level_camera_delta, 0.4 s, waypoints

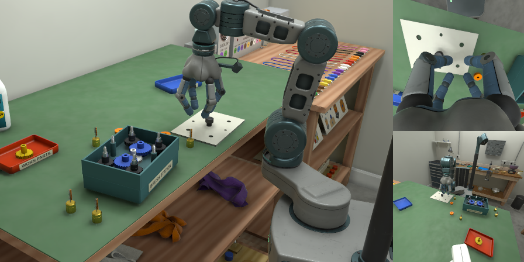R 36 514 1204, 0 100 0, -90 0 -44, 42, tips 0 -31 158, 30 0 158, 0 30 157, -30 0 158. Base. Camera 1653, 2 44 90, 100 -5 0

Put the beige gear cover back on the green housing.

R532524549500519500501t500500500i500500500m500500501r500500500
